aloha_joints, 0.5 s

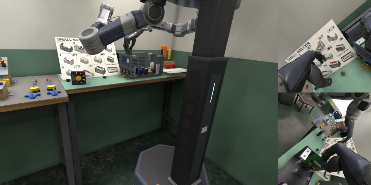R joints 14 84 -83 89 89 -55 -23, 441 122 1019, 16 8 -98, -6 100 8, 0, tips 16 40 124, 24 53 125, 7 52 126, -10 43 56, -22 42 51. L joints 72 65 -64 114 56 -89 27, 465 304 1038, 0 0 -100, -100 1 0, 60, tips 15 -10 124, 24 -84 125, 6 -84 125, -10 -41 66, -21 -40 59. Torso joints 596. Base. Camera -550 689 1104, 78 -53 -34, -55 -83 5
[1.251, 1.142, -1.125, 1.996, 0.985, -1.560, 0.470, 0.62, 0.015, -0.010, 0.124, 0.024, -0.084, 0.125, 0.006, -0.084, 0.125, -0.010, -0.041, 0.066, -0.021, -0.040, 0.059, 0.242, 1.458, -1.450, 1.554, 1.559, -0.955, -0.409, 0.00, 0.016, 0.040, 0.124, 0.024, 0.053, 0.125, 0.007, 0.052, 0.126, -0.010, 0.043, 0.056, -0.022, 0.042, 0.051, 0.596, 0.000, 0.000, 0.000]

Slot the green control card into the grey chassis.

[1.251, 1.142, -1.125, 1.996, 0.985, -1.560, 0.470, 0.63, 0.015, -0.009, 0.124, 0.024, -0.084, 0.125, 0.006, -0.084, 0.125, -0.010, -0.041, 0.066, -0.021, -0.040, 0.059, 0.245, 1.451, -1.455, 1.557, 1.552, -0.950, -0.410, 0.00, 0.016, 0.053, 0.119, 0.022, 0.047, 0.123, 0.006, 0.046, 0.123, -0.010, 0.043, 0.056, -0.021, 0.042, 0.051, 0.596, 0.000, 0.000, 0.000]
